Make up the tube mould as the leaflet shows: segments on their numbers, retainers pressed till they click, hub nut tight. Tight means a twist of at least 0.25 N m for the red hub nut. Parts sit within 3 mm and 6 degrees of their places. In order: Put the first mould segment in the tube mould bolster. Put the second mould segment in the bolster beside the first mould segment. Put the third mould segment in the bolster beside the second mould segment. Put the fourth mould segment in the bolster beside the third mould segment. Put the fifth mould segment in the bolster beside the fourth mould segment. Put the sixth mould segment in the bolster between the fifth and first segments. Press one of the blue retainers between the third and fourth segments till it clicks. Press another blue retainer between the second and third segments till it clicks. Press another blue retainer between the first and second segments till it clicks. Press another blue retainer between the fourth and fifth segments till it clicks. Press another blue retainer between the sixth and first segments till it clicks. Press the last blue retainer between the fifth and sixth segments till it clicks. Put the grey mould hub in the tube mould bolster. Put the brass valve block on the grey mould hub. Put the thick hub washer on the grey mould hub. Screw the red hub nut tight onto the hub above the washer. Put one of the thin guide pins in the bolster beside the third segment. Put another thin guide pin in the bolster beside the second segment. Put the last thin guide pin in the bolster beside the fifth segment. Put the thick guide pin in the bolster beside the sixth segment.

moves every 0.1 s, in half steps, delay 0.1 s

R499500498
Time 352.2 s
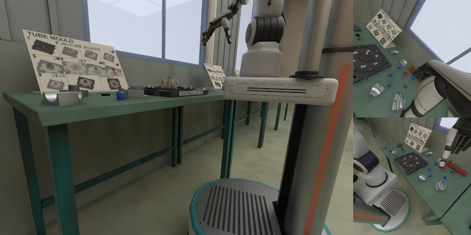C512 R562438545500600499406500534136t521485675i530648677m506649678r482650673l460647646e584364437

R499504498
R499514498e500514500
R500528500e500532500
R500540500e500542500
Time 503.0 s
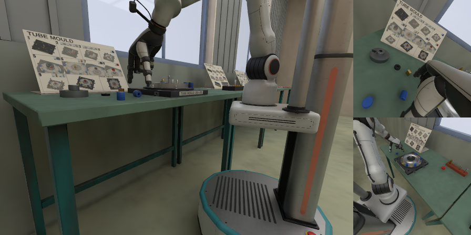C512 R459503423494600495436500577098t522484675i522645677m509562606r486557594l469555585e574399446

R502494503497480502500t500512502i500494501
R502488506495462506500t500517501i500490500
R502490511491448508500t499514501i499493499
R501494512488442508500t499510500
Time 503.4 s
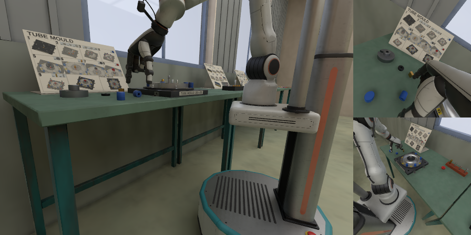C512 R459502423493599491422501562078t522499677i522634680m509562606r486557594l469555585e579397449

R500496510488448508500t500511500i500494499
R500496510490458507500t500511500i500490500
R501496509492466506500t500510500i500489500
R498496508491472504500t500510500i500488500
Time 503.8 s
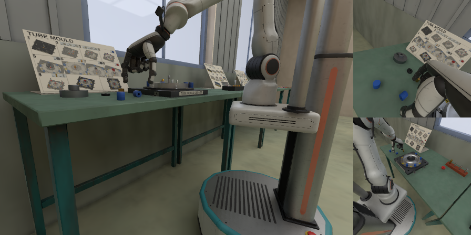C512 R459502424495598481405501530060t521512677i521624678m509562606r486557594l469555585e586396455

R498498508492476503500t500509500i500489500
R500498507494478502500t500509500i500488500
R499498506494478502500t500509500i500488500
R499500506494478502500t500509500i500488500
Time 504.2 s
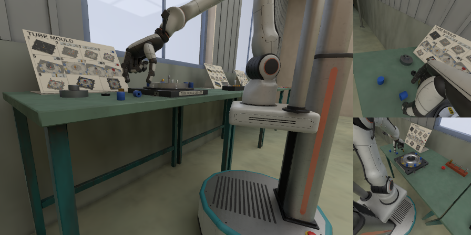C512 R459502425498597476401501512041t521523677i521609678m509562606r486557594l469555585e586395456

R499500506496478501500t500510500i500494500
R499500506494478499500t500503500i500495500
R499500506493474500500t500504500
R499502506490470500500t500502499i500495499m500500499l501500499
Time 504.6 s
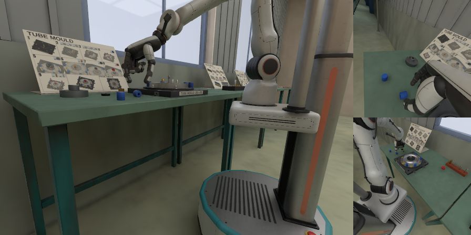C512 R458502425503596473400501494028t521532677i521600678m509562605r486557594l469555585e583396457

R497502507490464500500t501507498i501492498m500500497r500500497l501500497
R496504508489458498500t500502500i500499500m499500500r499500500l501500500
R496506508487450495500m500500501r500500501l500500501
R496510508485444493500i499504501m500500502
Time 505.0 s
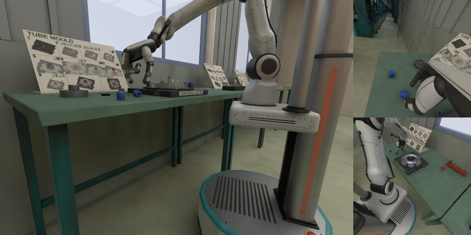C512 R458503426512594468406501465021t522536676i522596678m509562604r486557593l470555584e575398459

R495516506488448493500t500499500
R496518505491458494500
R501512504494476495500
R502504503
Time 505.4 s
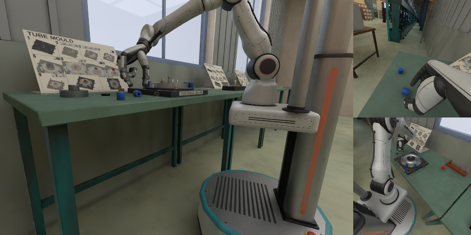C512 R457506427527591468424500435024t521535677i522598678m509562605r486557594l470555585e557406463

hold
hold
hold
R500510483490500490500
R499522467481498484500
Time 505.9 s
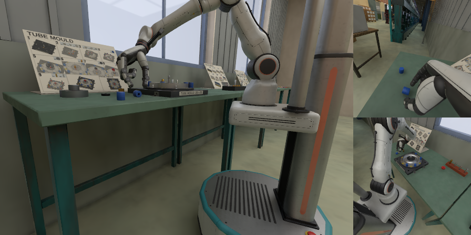C512 R457506427529590468425500434024t521535676i522598678m509562605r486557594l470555585e555407464

R501534473487498487500
R502534489
R503528501
R502522503
